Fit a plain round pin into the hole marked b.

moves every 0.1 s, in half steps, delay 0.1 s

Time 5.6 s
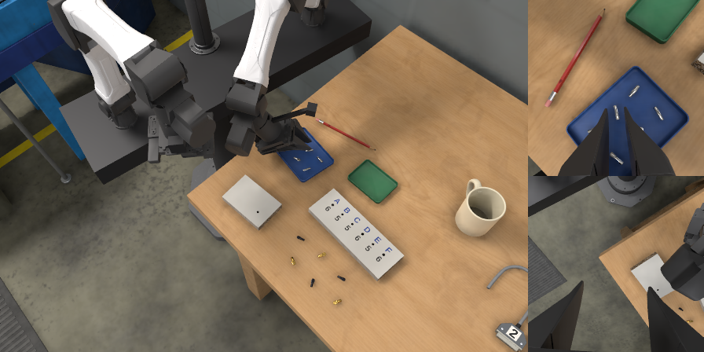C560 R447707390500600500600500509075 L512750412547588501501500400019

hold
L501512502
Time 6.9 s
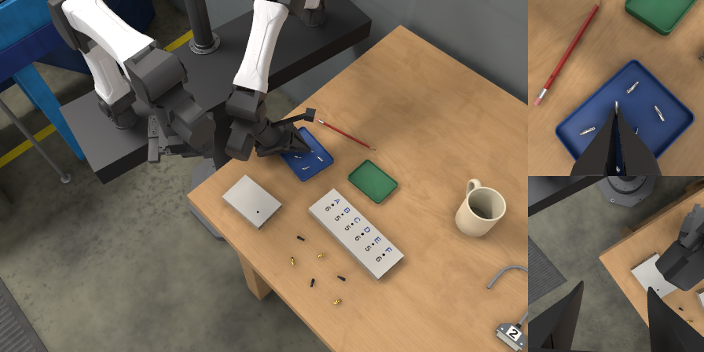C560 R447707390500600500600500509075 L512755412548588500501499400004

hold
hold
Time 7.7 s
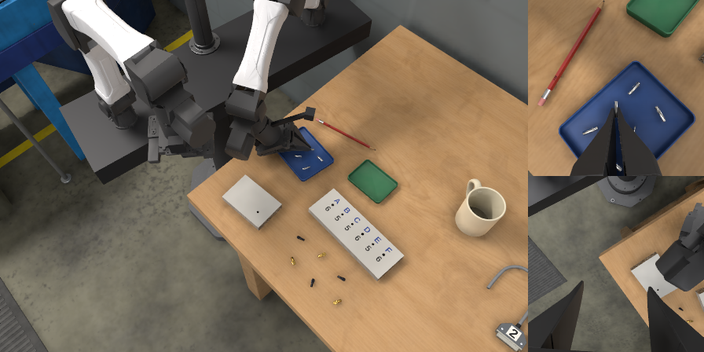C560 R447707390500600500600500509075 L512753412549587501502500400004

L503460470471472523500
L509466463465460528500
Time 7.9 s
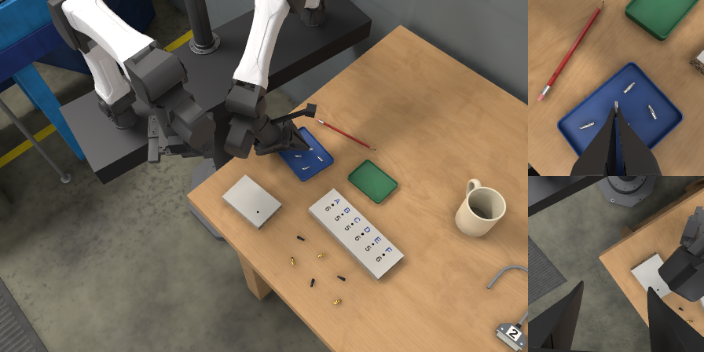C560 R447707390500600500600500509075 L512750410544590499508495400004

L511478457460454532500
L509486454459454535500
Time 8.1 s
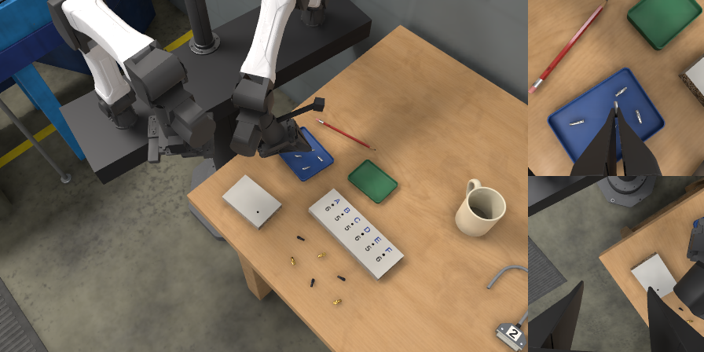C560 R447707390500600500600500509075 L513747407536593493522485404004

L510490451459454535500
L511490448460456537500
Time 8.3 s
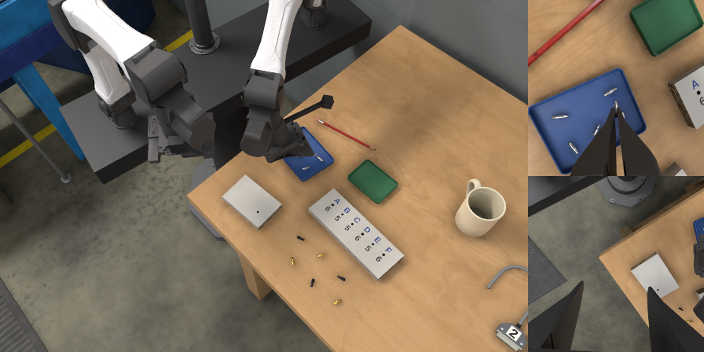C560 R447707390500600500600500509075 L514747403527595486539476411004

L513492447461456539500
L514490440459456540500
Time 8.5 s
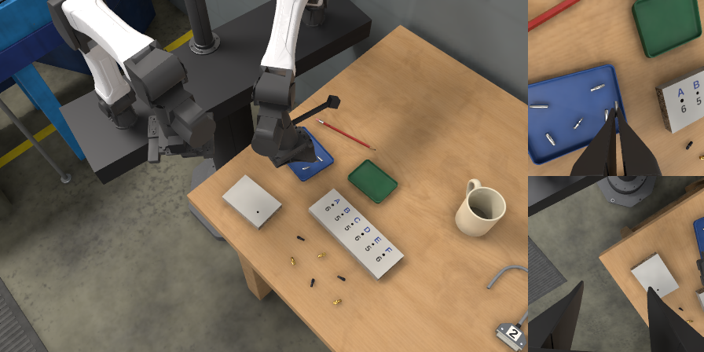C560 R447707390500600500600500509075 L515747398518596477554471421004

L515486435459458540500
L516482432460458541500
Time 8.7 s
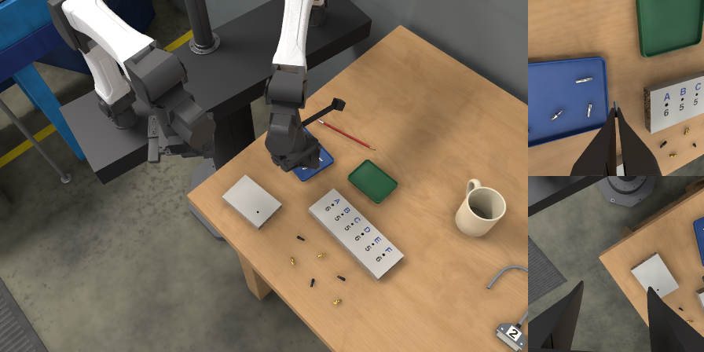C560 R447707390500600500600500509075 L516746392510594467568469434004

L519476433461460543500
L524470431462460545500
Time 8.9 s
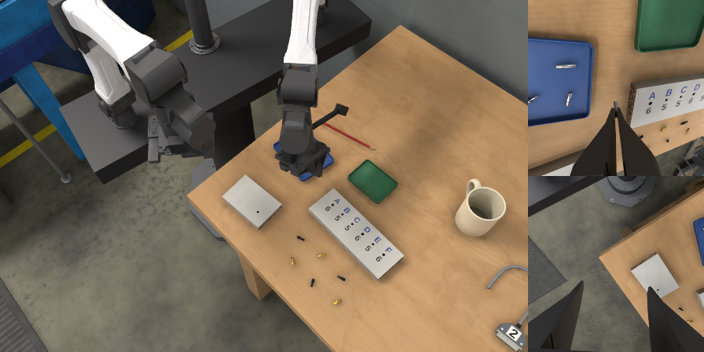C560 R447707390500600500600500509075 L517745386503590457580472447004

L530462428460462546500
L536462432460464546500
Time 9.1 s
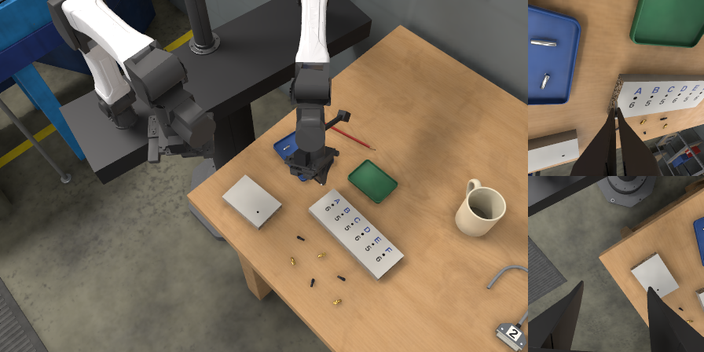C560 R447707390500600500600500509075 L519743380497584446590479461004

L541464438462468545500
L539478452470474539500
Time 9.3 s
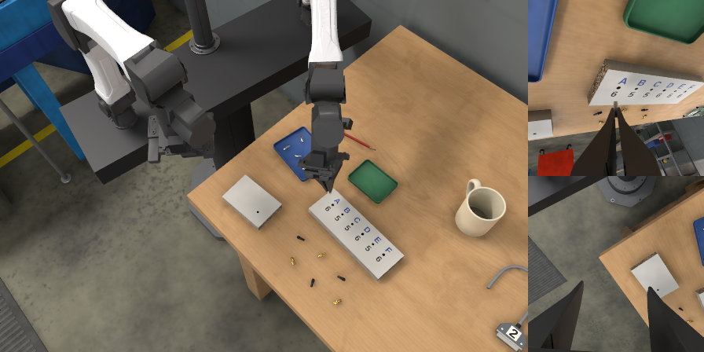C560 R447707390500600500600500509075 L523740373491576435596489474004

L532490465478480533500
L521502479486488522500
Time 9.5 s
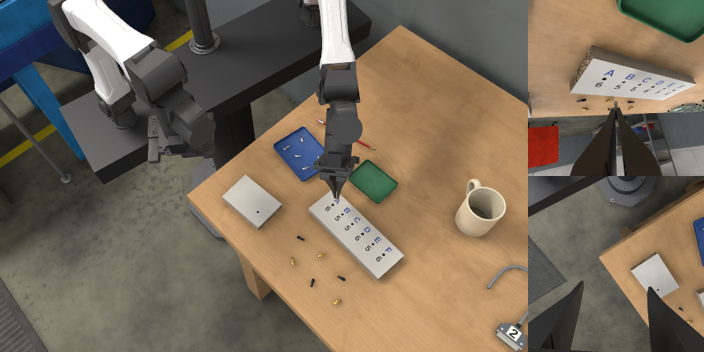C560 R447707390500600500600500509075 L526739369488569428598499482004

L511510490495494513500
L504516498
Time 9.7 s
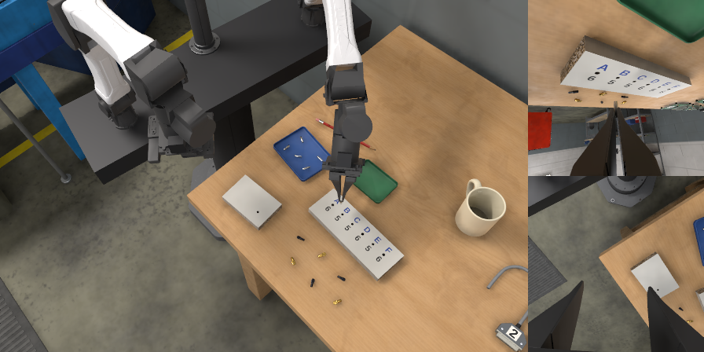C560 R447707390500600500600500509075 L528739367486565425599504486004

hold
L503514501501498502500
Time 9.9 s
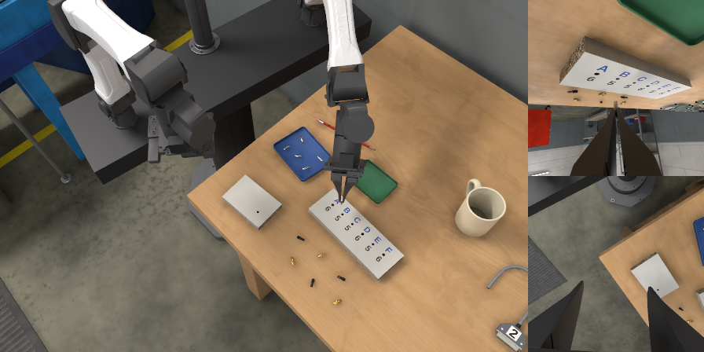C560 R447707390500600500600500509075 L528739367486565425599506486004

L503510501
hold
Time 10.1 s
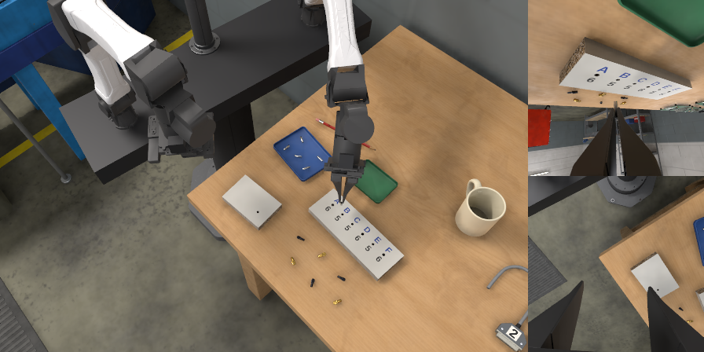C560 R447707390500600500600500509075 L528739367486564425599506486004

hold
L504526498498504505500
L505540493495508507500
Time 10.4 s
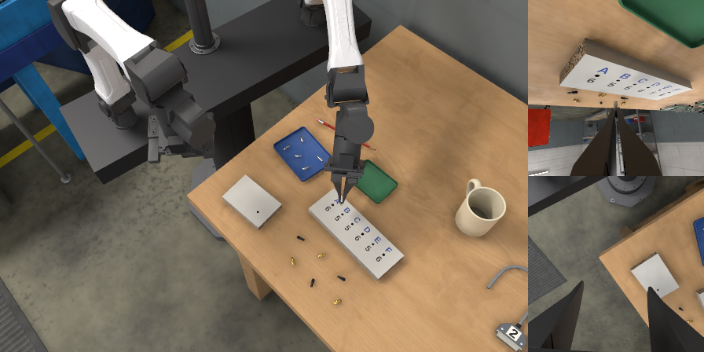C560 R447707390500600500600500509075 L528740367486564425599506487004

L506544495495508509500
L507534497496506506500
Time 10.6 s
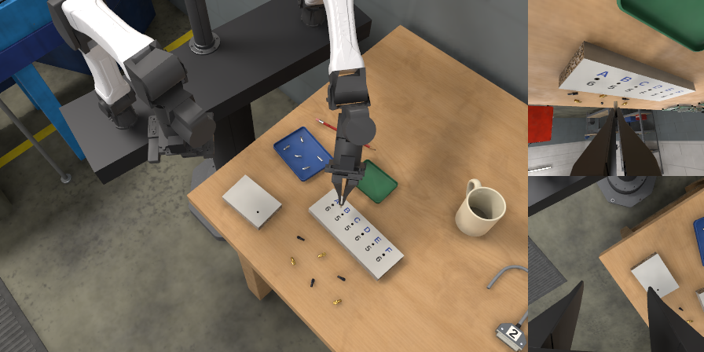C560 R447707390500600500600500509075 L528742367483563424598508484004

hold
L502510499
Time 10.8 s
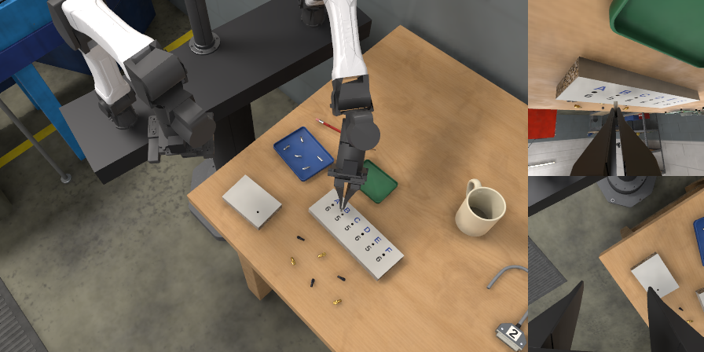C560 R447707390500600500600500509075 L529746366480561424598510482004

hold
hold
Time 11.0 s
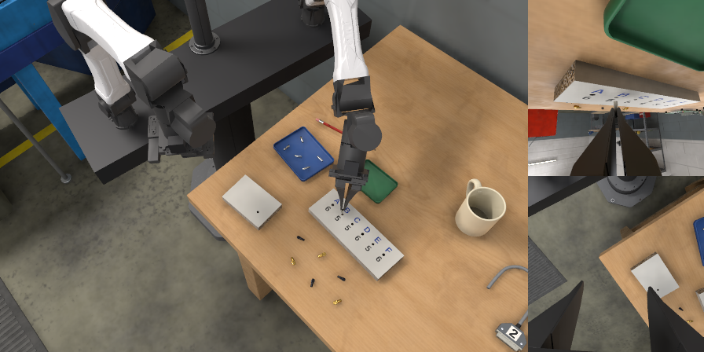C560 R447707390500600500600500509075 L529746366479561423598510482004

hold
L504514503
L504520503
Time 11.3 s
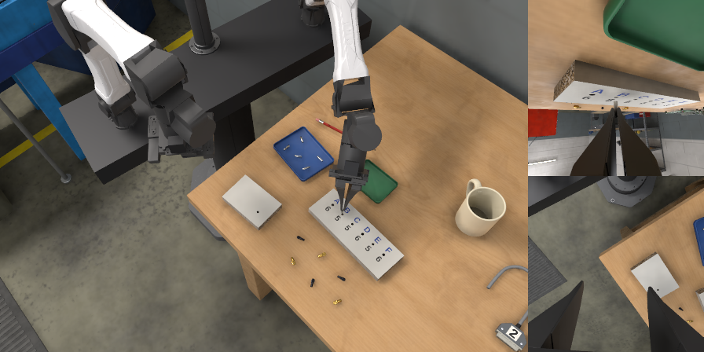C560 R447707390500600500600500509075 L529746366479561423598510482004

L503526505504500500500
L500530509507500501500
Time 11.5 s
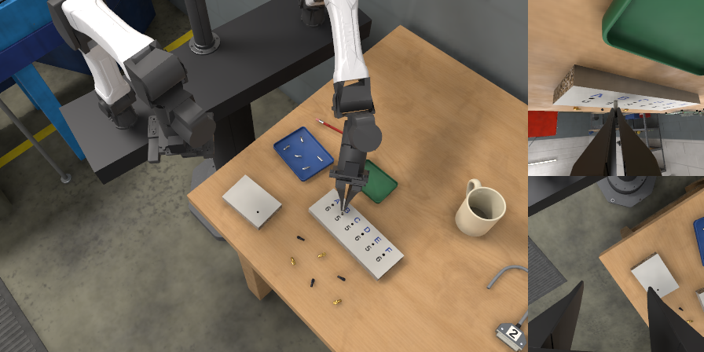C560 R447707390500600500600500509075 L529747366479561423598510482004

L496534511510500502500
L494536512512500501500
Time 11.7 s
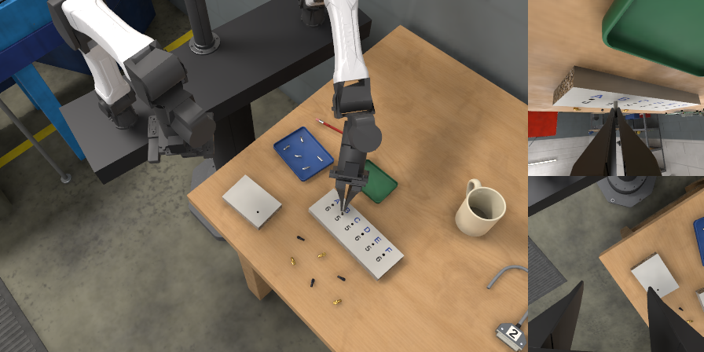C560 R447707390500600500600500509075 L529747366479561423598510481004

L494540512
L493540514514500502500
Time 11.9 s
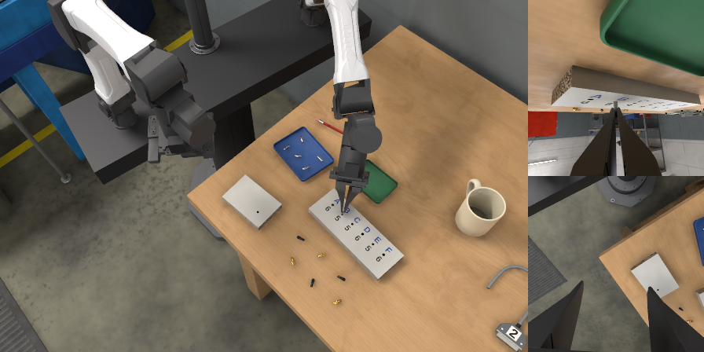C560 R447707390500600500600500509075 L529747365479561423598510481004

L494540516
hold
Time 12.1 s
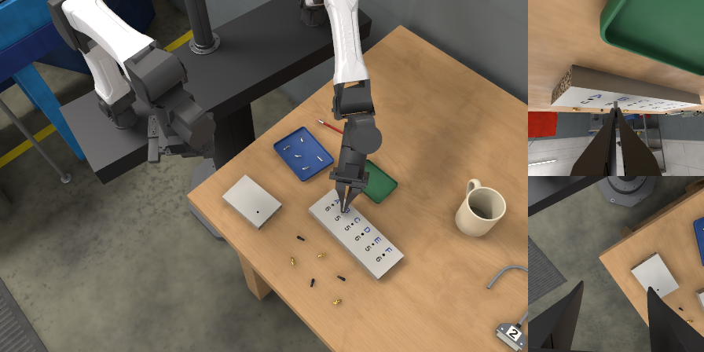C560 R447707390500600500600500509075 L528747365479561424598510481004

hold
L501538520504498503500
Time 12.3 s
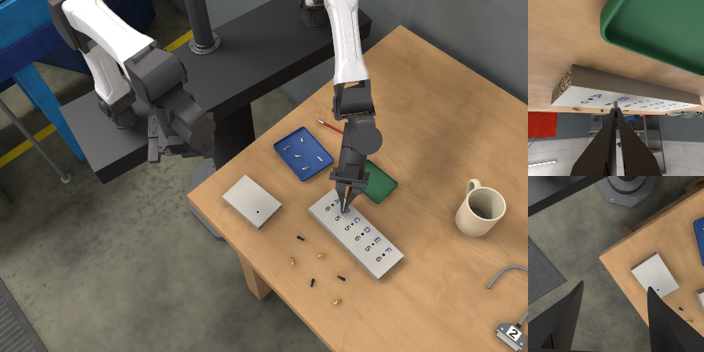C560 R447707390500600500600500509075 L528747365479562424598510481004

L505538524498496505500
L500544529496498506500
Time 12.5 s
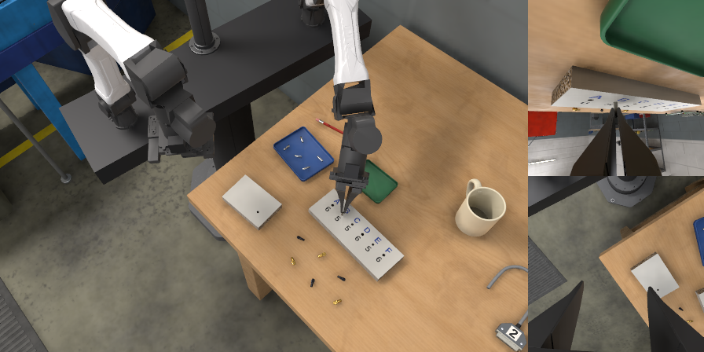C560 R447707390500600500600500509075 L529747365479559422598510482004

L499554534501498506500
L496580548516498506500
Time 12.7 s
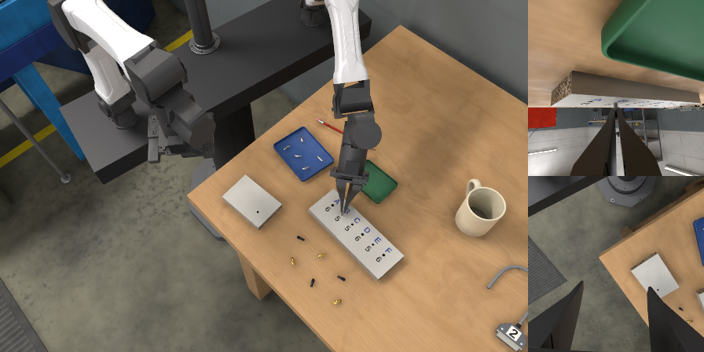C560 R447707390500600500600500509075 L529747365479554419598511481004

L497608563531496505500
L494624576543496506500
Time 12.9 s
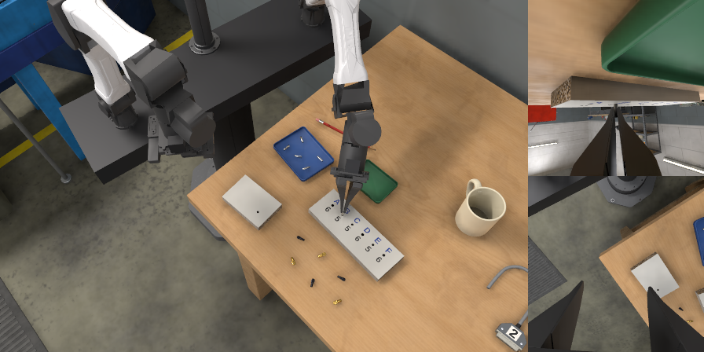C560 R447707390500600500600500509075 L529748366479552417598511481004

L492636586547496506500
L493638588
L498638588547496506500
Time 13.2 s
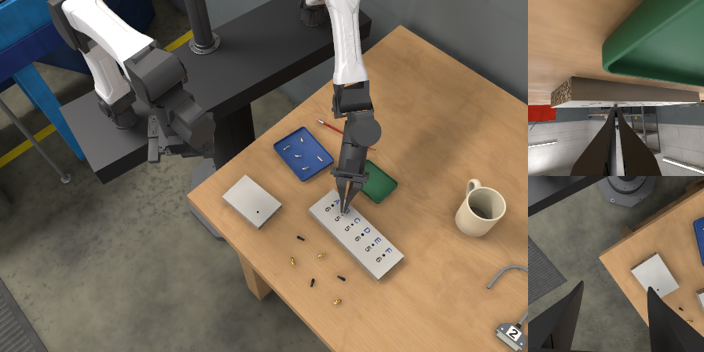C560 R447707390500600500600500509075 L529749366478552417598511481004

hold
hold
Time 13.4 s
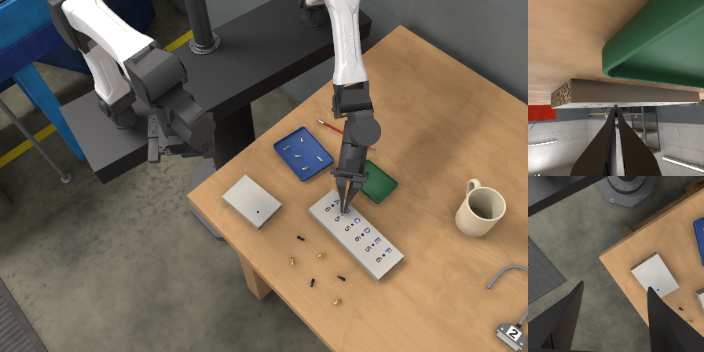C560 R447707390500600500600500509075 L529749366478551417598511481004

L492612571542496504500
L491588555533498504500
L495568540524496504500
L494548525517498503500
L495526513509498500500
L497510504503498501510
L496506502503500501500
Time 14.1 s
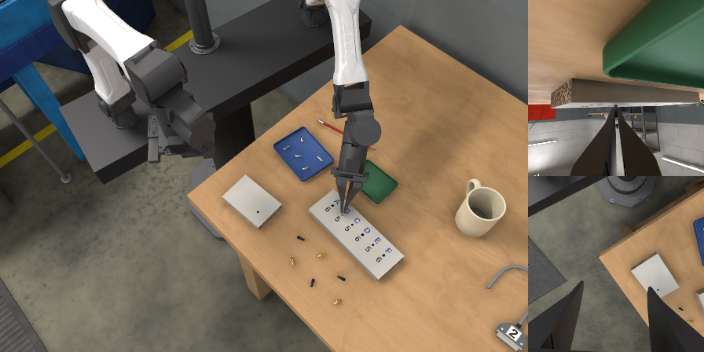C560 R447707390500600500600500509075 L529748365478550416598511481004

L496508502502500499500
hold
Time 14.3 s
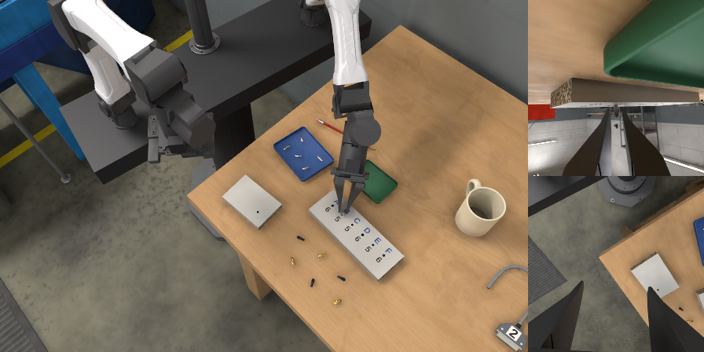C560 R447707390500600500600500509075 L529748365478550416598511481014

L497504499502500499500
L496500497512502497500
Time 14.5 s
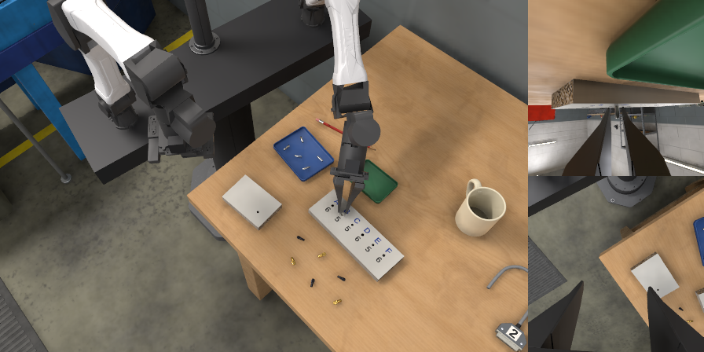C560 R447707390500600500600500509075 L528748365478551417598511481014

L495496494521504492500
L496496491524504491500
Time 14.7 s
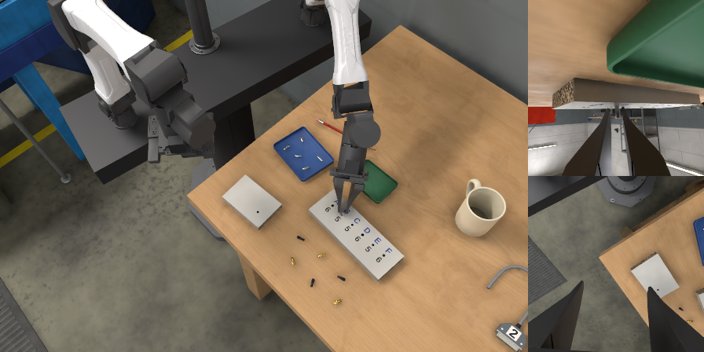C560 R447707390500600500600500509075 L528748365478555419598511481014

L497498493523504491500
hold
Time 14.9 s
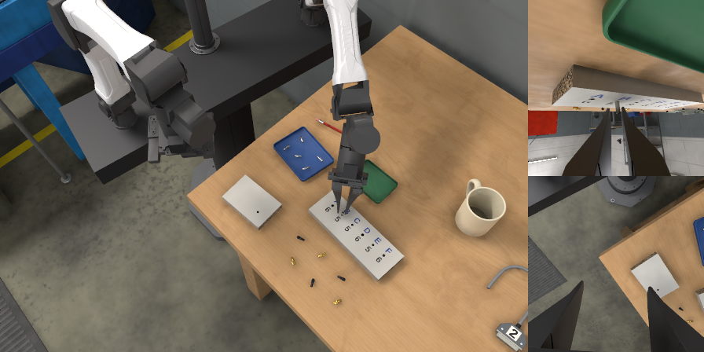C560 R447707390500600500600500509075 L528747364479561423598509481014

L500506500507502497500
hold
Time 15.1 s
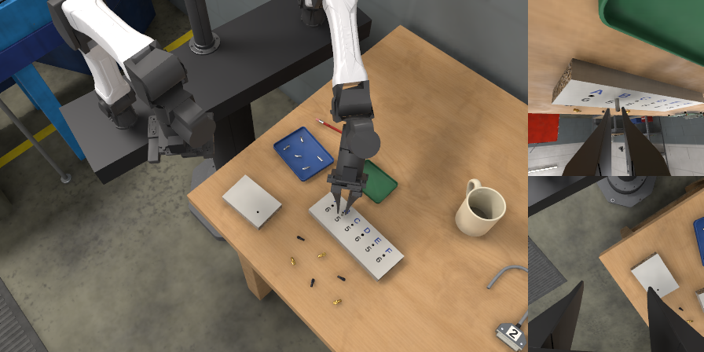C560 R447707390500600500600500509075 L528747364479564426598509480014

hold
L497504499
hold
L499506498502500499486
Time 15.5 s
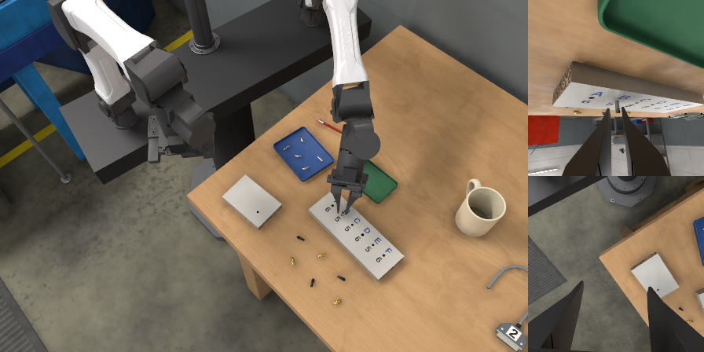C560 R447707390500600500600500509075 L528747364479564426598508480014

L502506499
L503510501
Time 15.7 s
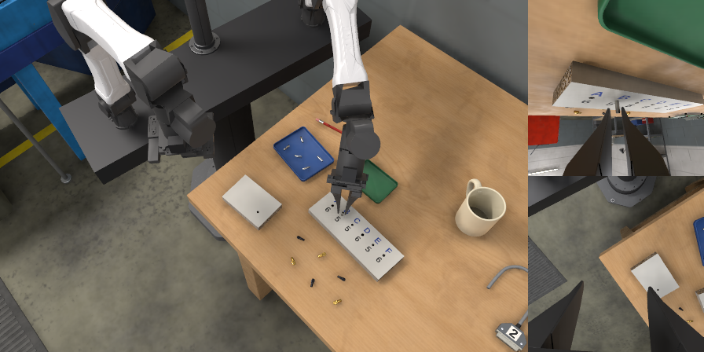C560 R447707390500600500600500509075 L528747364480565426598508480005

L501532515509500500500
L499554531518500500500
L500576547525498501500
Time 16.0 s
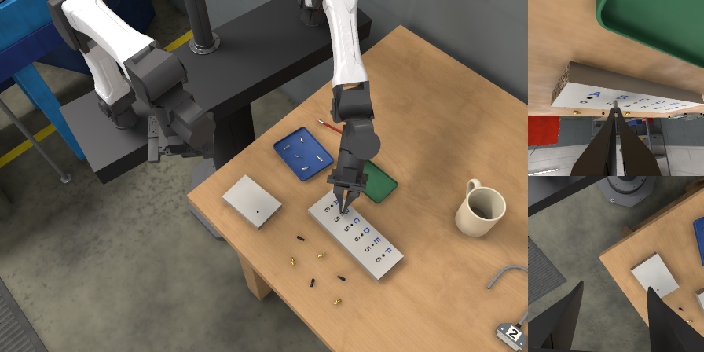C560 R447707390500600500600500509075 L529748364480565427598508481004

L500600564535498503500
L499634591548498504500
L500662615560496505500
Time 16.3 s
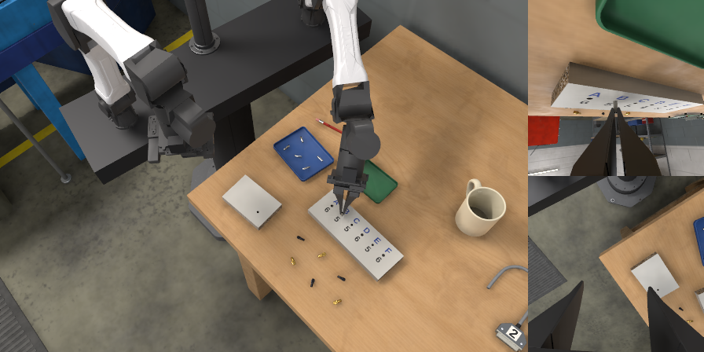C560 R447707390500600500600500509075 L529748364480565427598508481004

L500666620563496506500
L500664620
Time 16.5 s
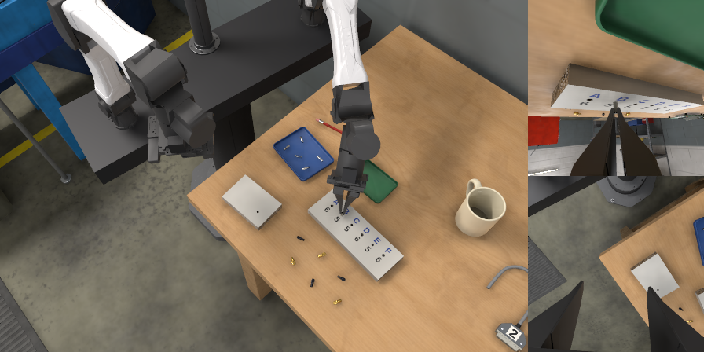C560 R447707390500600500600500509075 L529749365480566427598508481004

L500664620
hold
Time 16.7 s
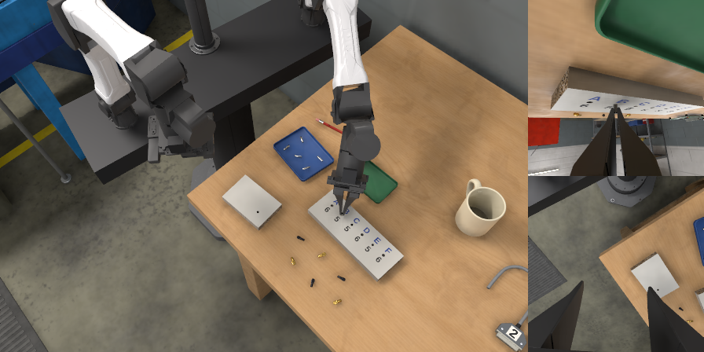C560 R447707390500600500600500509075 L529750365480566427598508480004

hold
L500632598553496504500
L498606574541498503500
L499582554532500502500
L503556534521500501500
L502524513510502502500
L505496496500502500500
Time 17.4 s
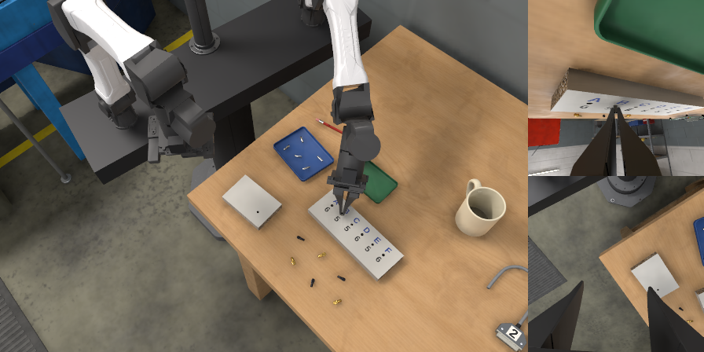C560 R447707390500600500600500509075 L529749364479565427598508479004

L501486488496502500500
L500484487494502501500
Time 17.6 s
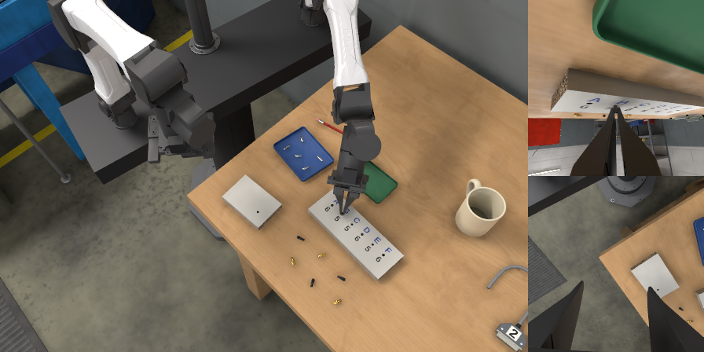C560 R447707390500600500600500509075 L529748364479564427597508479004

L504486489
L498486487
hold
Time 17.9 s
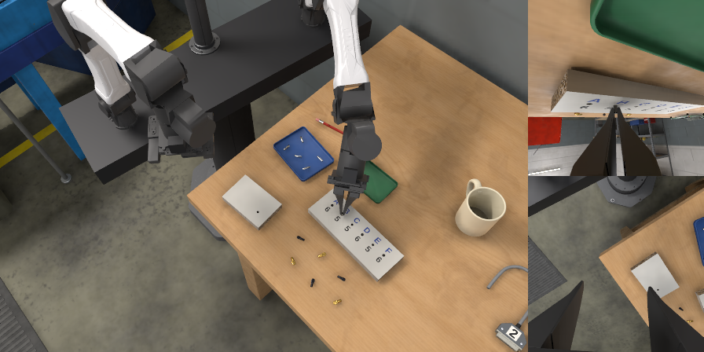C560 R447707390500600500600500509075 L529748364478564426597508479004

hold
hold
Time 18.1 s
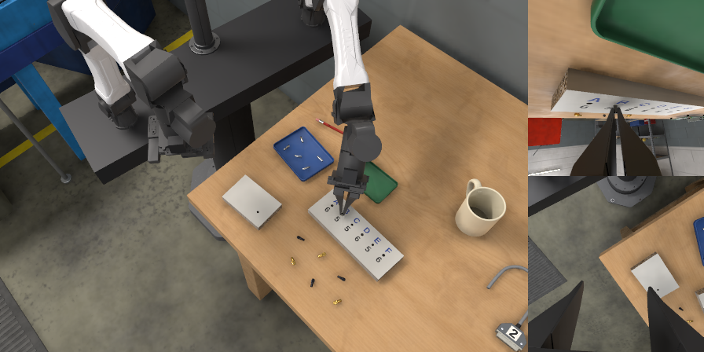C560 R447707390500600500600500509075 L529748364478565427597509479004

L500494496497502499500
L500506500502502499513
L503506501
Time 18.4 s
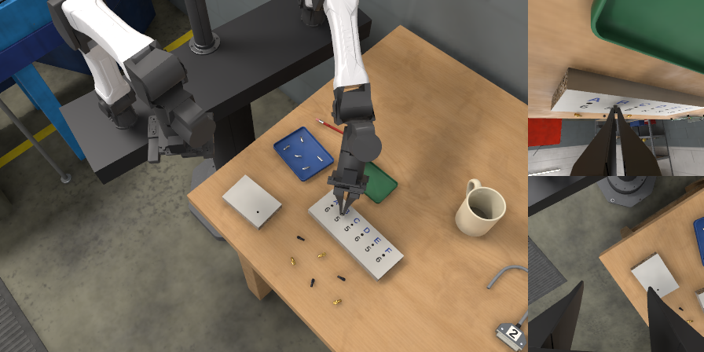C560 R447707390500600500600500509075 L528748364478565427597508478004

L500502500500502500500
L500490500
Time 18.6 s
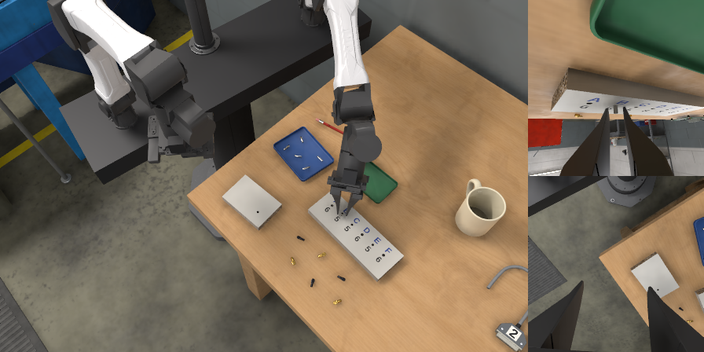C560 R447707390500600500600500509075 L528748364478565427597508478017

L506476504500500500507
L499452507498500501500
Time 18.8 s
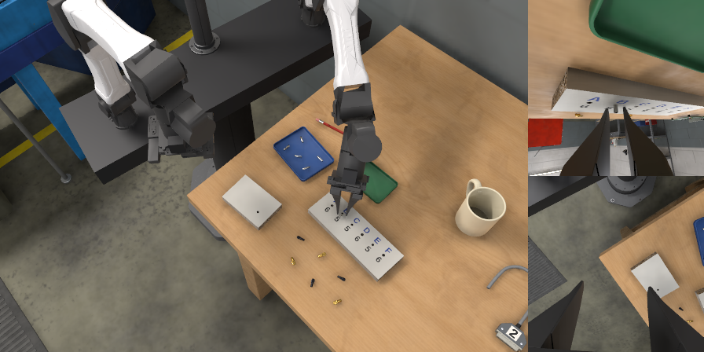C560 R447707390500600500600500509075 L529748364478565427597508478024

L497428512496500500516
L496412520493500499500
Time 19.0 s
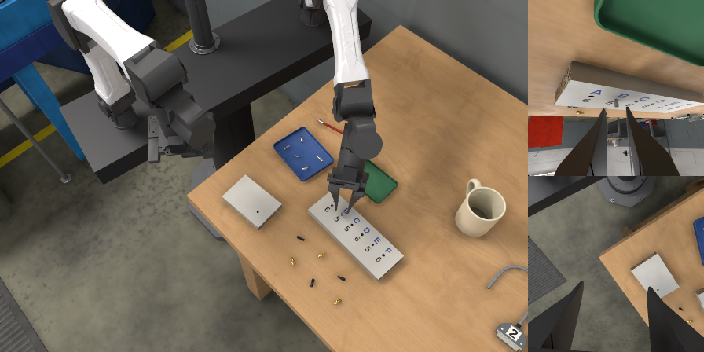C560 R447707390500600500600500509075 L529744365478565428597509478035

L500412527493500499520
L499418531493500499500
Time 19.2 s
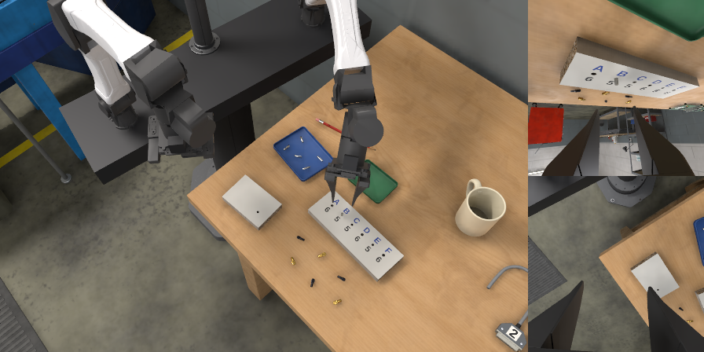C560 R447707390500600500600500509075 L528736367478564426597508478051

L493428532496500500515
L494444529496500500500
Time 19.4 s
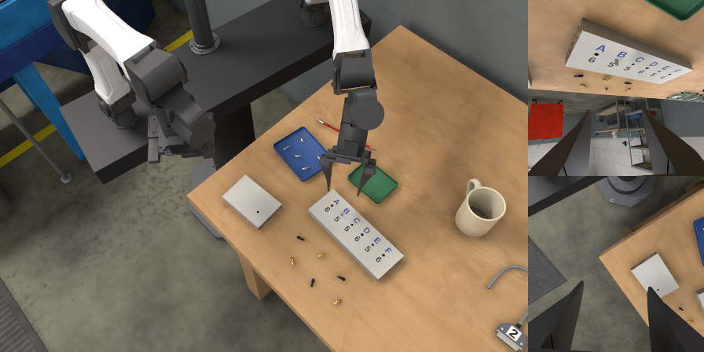C560 R447707390500600500600500509075 L528729369478562424597507478071

L500462522
L496480515
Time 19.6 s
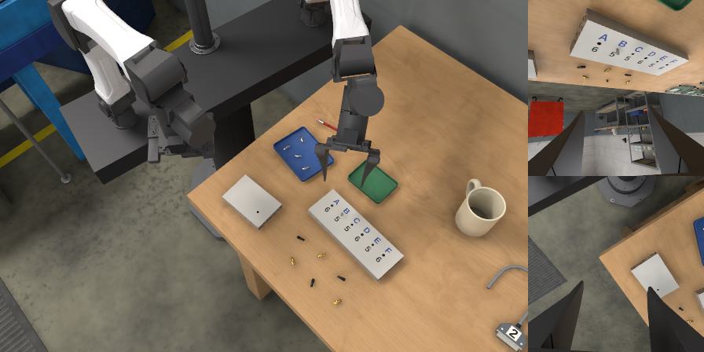C560 R447707390500600500600500509075 L528724372479561423597506478075

hold
L497494504
